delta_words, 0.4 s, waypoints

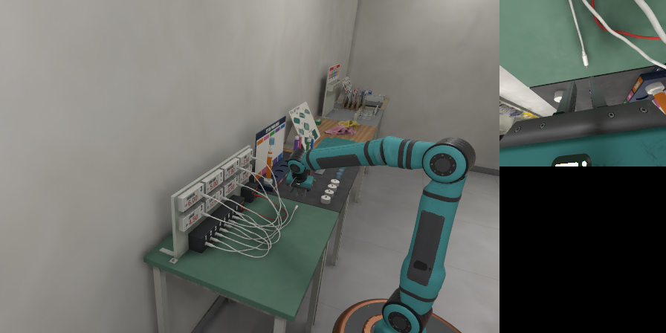R 268 714 1357, 16 91 39, -92 0 38, 24. Base. Camera 795, 2 39 92, 100 -5 0

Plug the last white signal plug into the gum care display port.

R left 11 down 32 away 5 tipaway 0
